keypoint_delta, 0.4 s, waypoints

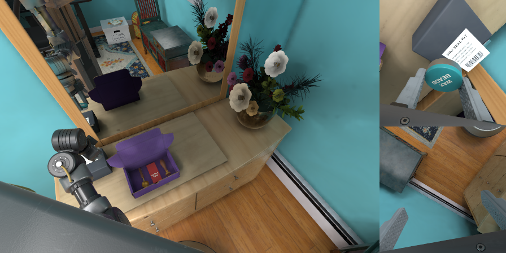R 580 354 95, 0 100 0, -96 0 28, 110. L -401 682 395, -12 94 33, -82 -28 50, 50. Base. Head 16 52. Camera 1583, 0 79 62, 100 0 0

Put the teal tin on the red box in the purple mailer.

R500500499501500501501500501 L535522421471495477473497514 B500500500
